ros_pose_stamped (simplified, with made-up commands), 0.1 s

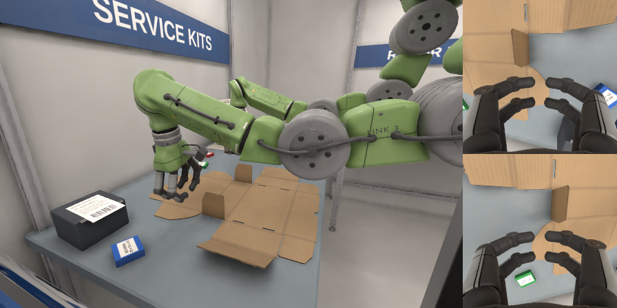R 582 -169 947, -1 21 -98, -1 98 21, 14, tips 18 -15 131, 18 15 131, -18 15 130, -18 -15 131. L 581 162 947, -1 -21 -98, 0 98 -21, 14, tips 18 15 131, 18 -15 131, -18 -15 131, -18 15 131. Base. Camera 266 547 1207, 40 -86 -31, -91 -42 -2
right_pose: {position: {x: 0.5823, y: -0.1691, z: 0.9466}, orientation: {x: 0.007, y: -0.995, z: -0.104, w: 0.004}}
right_gripper: {position: 0.0137}
right_thumb: {thumb_x: 0.0181, thumb_y: -0.0146, thumb_z: 0.1308}
right_index: {index_x: 0.0184, index_y: 0.0151, index_z: 0.1308}
right_middle: {middle_x: -0.0184, middle_y: 0.0148, middle_z: 0.1303}
right_ring: {ring_x: -0.0184, ring_y: -0.0152, ring_z: 0.1311}
left_pose: {position: {x: 0.5811, y: 0.1625, z: 0.9474}, orientation: {x: 0.001, y: -0.994, z: 0.105, w: 0.003}}
left_gripper: {position: 0.0138}
left_thumb: {thumb_x: 0.0183, thumb_y: 0.0150, thumb_z: 0.1310}
left_index: {index_x: 0.0184, index_y: -0.0148, index_z: 0.1307}
left_middle: {middle_x: -0.0184, middle_y: -0.0147, middle_z: 0.1310}
left_ring: {ring_x: -0.0184, ring_y: 0.0152, ring_z: 0.1308}
base: {forward: 0.0000, left: 0.0000, turn_left: 0.000}

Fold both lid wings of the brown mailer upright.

right_pose: {position: {x: 0.6154, y: -0.1827, z: 0.9219}, orientation: {x: 0.037, y: -0.994, z: -0.102, w: 0.005}}
right_gripper: {position: 0.0134}
right_thumb: {thumb_x: 0.0181, thumb_y: -0.0150, thumb_z: 0.1312}
right_index: {index_x: 0.0184, index_y: 0.0146, index_z: 0.1305}
right_middle: {middle_x: -0.0184, middle_y: 0.0146, middle_z: 0.1305}
right_ring: {ring_x: -0.0184, ring_y: -0.0157, ring_z: 0.1314}
left_pose: {position: {x: 0.6136, y: 0.1762, z: 0.9222}, orientation: {x: -0.030, y: -0.994, z: 0.103, w: 0.005}}
left_thumb: {thumb_x: 0.0183, thumb_y: 0.0148, thumb_z: 0.1309}
left_middle: {middle_x: -0.0184, middle_y: -0.0148, middle_z: 0.1307}
left_ring: {ring_x: -0.0184, ring_y: 0.0149, ring_z: 0.1307}
base: {forward: 0.0001, left: -0.0001, turn_left: 0.000}
